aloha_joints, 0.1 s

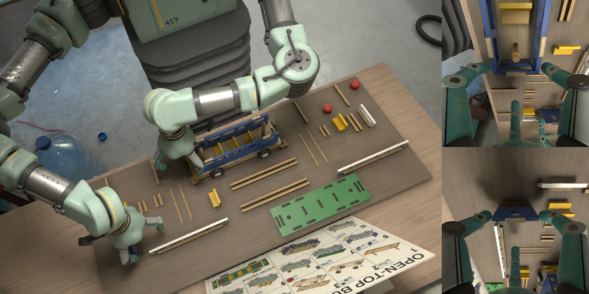R joints 95 50 -114 94 -112 83 50, 511 -329 72, 0 0 -100, -86 51 0, 90, tips 0 -53 147, 46 26 147, -46 27 146. L joints 81 -8 -90 95 -135 108 96, 373 -153 105, 1 -5 -100, 88 48 -1, 98, tips 0 57 147, 49 -28 147, -49 -28 147. Torso joints 433. Base. Camera 781 -131 914, -44 9 -89, 38 92 -9
[1.408, -0.131, -1.575, 1.650, -2.359, 1.886, 1.677, 0.69, 0.000, 0.057, 0.147, 0.049, -0.028, 0.147, -0.049, -0.028, 0.147, 1.658, 0.880, -1.989, 1.640, -1.954, 1.440, 0.865, 0.63, 0.000, -0.053, 0.147, 0.046, 0.026, 0.147, -0.046, 0.027, 0.146, 0.433, 0.000, 0.000, 0.000]

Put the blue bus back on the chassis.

[1.490, -0.112, -1.537, 1.659, -2.286, 1.919, 1.582, 0.69, 0.000, 0.056, 0.147, 0.049, -0.028, 0.147, -0.049, -0.028, 0.147, 1.658, 0.880, -1.989, 1.641, -1.954, 1.440, 0.865, 0.58, 0.000, -0.048, 0.147, 0.041, 0.024, 0.147, -0.041, 0.024, 0.146, 0.433, 0.000, 0.000, 0.000]
